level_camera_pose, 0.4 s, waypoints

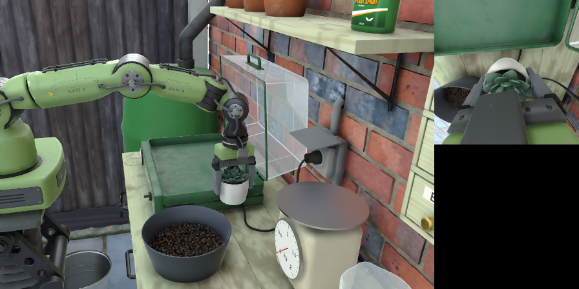R 50 509 935, 0 100 0, 93 0 36, 83. Camera 619, 1 38 92, 100 -1 0
R513627484500600500593500536083

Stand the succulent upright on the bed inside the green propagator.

R513619484500600500593500536079
